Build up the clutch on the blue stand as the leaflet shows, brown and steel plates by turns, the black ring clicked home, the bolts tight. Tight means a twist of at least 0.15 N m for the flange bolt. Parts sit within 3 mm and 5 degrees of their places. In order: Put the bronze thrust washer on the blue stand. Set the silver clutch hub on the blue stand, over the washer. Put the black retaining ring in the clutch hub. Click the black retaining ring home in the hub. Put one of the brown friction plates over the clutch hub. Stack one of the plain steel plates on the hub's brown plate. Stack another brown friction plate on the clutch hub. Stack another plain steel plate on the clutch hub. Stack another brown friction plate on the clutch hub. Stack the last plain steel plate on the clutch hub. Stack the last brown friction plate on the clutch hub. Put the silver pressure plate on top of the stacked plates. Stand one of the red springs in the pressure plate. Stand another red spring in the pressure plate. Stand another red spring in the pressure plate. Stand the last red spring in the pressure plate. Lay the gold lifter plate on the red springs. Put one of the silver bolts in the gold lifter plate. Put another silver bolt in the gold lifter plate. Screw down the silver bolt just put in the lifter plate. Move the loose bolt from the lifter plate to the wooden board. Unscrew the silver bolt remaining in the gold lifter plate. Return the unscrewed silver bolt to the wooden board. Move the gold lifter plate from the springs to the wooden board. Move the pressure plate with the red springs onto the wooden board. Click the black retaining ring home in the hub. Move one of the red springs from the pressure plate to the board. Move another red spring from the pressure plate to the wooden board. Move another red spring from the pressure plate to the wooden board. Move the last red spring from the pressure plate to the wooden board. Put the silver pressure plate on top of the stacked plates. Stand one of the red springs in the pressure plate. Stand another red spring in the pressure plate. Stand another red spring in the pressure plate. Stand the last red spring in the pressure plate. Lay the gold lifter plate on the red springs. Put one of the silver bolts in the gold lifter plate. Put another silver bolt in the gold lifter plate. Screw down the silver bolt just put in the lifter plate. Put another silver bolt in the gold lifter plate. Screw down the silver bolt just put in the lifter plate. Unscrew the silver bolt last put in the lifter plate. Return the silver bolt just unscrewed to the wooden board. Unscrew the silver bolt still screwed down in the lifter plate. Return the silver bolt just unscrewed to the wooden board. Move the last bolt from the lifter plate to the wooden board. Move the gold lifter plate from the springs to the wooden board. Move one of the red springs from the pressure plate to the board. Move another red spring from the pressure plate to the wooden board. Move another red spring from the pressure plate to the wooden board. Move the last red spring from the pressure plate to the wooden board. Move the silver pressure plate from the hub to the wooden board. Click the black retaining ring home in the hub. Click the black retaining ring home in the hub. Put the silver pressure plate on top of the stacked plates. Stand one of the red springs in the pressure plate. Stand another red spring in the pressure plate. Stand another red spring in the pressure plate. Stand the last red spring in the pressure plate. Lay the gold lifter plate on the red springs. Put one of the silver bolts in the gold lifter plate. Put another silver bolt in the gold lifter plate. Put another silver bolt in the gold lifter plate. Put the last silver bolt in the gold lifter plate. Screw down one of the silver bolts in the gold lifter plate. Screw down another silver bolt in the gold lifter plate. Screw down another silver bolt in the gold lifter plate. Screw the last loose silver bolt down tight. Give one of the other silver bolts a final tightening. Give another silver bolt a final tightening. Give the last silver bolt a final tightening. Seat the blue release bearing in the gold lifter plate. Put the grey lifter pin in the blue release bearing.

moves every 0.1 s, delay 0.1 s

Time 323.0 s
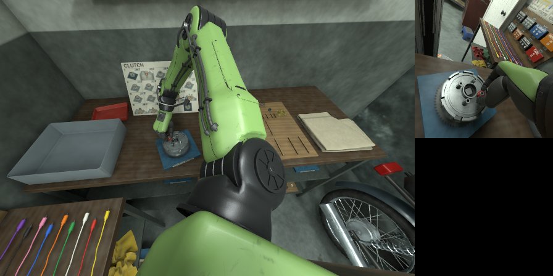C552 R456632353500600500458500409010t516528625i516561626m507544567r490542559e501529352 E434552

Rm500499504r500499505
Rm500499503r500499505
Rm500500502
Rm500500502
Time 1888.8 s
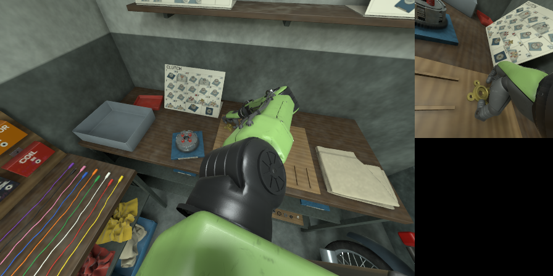C552 R541669406500600500422500563030t516516607i516578607m506544574r490540566e562571340 E434552

R500509501e500511500
hold
hold
hold
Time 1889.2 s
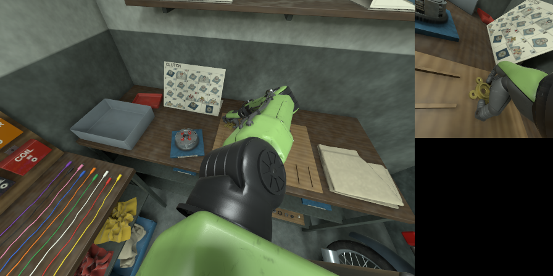C552 R541669406500600500422500563030t516516607i516578607m506544574r490540566e562572340 E434552

hold
Ri500499500
Rt500504499i500495500
hold
Rt501505499i501495500
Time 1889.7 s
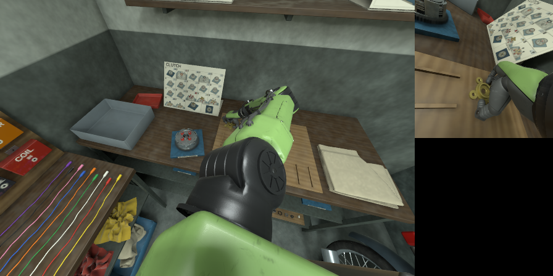C552 R541669406500600500422500563027t516518607i516575607m506544574r490540566e562572340 E434552

Rt501504500i501495500
Rt500499500i500499500
Rt499501499i500498499m500500499
Rt499503499i500497499m500500497r500500497
Rt500503499
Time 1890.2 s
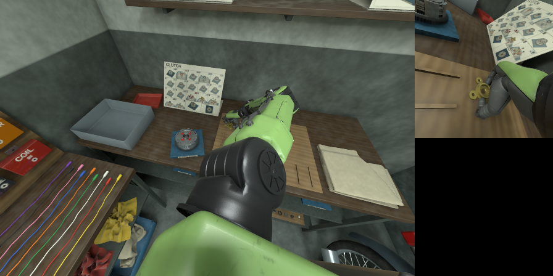C552 R541669406500600500422500563024t516519606i517572607m506544574r490540566e562572340 E434552

Rt501504499i501496499m500500497r500500497
Rt501504499i501495499m500500497r500500497
Rt501505499i501494499m500500497r500500497
Rt500505499m500500497r500500497
hold
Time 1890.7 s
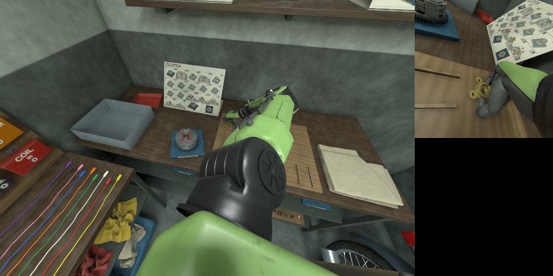C552 R541669406500600500422500563023t516520607i517573607m506544569r490540561e562572340 E434552

R499498499m500500497r500501497
R499494499e500494500
R500490500m500500497e500491500
R500491500m500500497r499501499e500492500
